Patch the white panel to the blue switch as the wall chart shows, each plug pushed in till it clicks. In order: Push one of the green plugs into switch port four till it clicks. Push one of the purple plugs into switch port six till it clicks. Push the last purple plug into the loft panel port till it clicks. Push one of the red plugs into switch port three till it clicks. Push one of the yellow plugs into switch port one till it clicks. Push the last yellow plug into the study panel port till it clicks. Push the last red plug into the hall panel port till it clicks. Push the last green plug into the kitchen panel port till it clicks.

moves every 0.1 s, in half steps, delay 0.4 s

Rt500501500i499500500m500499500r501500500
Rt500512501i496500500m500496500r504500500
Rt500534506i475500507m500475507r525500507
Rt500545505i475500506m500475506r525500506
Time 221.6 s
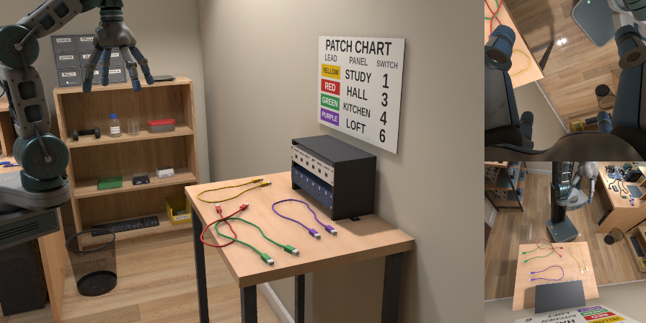C518 R416539549500600500432500573160t500407658i593500658m500593658r407500658e368511510

Rt500544499i475500505m500475505r525500505
Rt500540494i480500502m500475502r525500502
Ri484500500m500475500r525500500
Ri487500499m500475499r525500499
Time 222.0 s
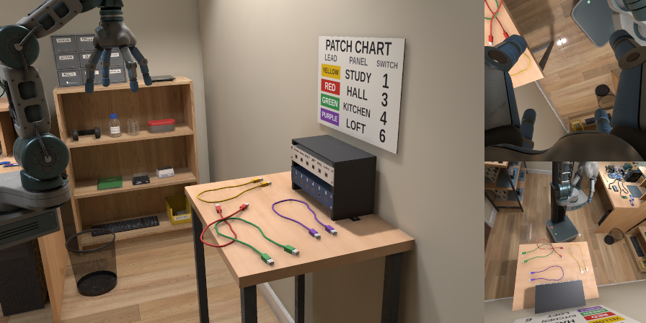C518 R416539549500600500432500573132t500429662i581500661m500581661r419500661e368511510

Ri490500498m500475496r525500496
Rt500501500i491500498m500478495r524500495
Ri492500497m500484495r524500493
Ri492500497m500490496r523500491
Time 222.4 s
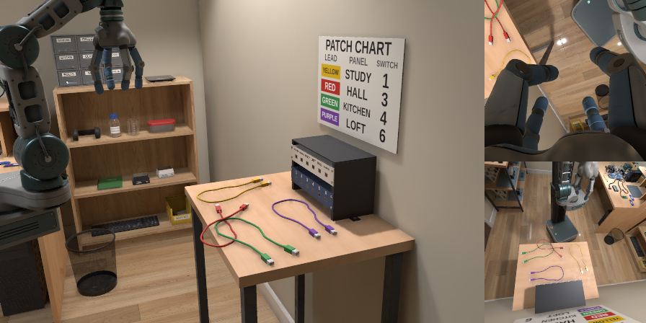C518 R416539549500600500432500573056t500476658i556500664m500550664r450500664e368511510

Ri492500497r522500490
Ri493500497r521500488
Rr520500486 B500500499
Rr519500485 B500500495
